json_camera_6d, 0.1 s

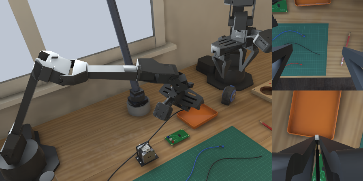R 182 69 769, 39 58 72, 69 33 -64, 4. L 286 -56 633, 13 83 54, 90 -32 28, 66. Camera 579, -12 -83 -54
{"right": {"position": [0.182, 0.069, 0.769], "rotation": [0.607, -0.746, 0.274, 0.694, 0.329, -0.641], "gripper": 0.004}, "left": {"position": [0.286, -0.056, 0.633], "rotation": [-0.412, -0.454, 0.790, 0.902, -0.325, 0.284], "gripper": 0.066}}

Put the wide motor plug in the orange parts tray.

{"right": {"position": [0.205, 0.062, 0.800], "rotation": [0.543, -0.796, 0.267, 0.733, 0.295, -0.612], "gripper": 0.000}, "left": {"position": [0.286, -0.056, 0.633], "rotation": [-0.412, -0.454, 0.790, 0.902, -0.325, 0.284], "gripper": 0.066}}
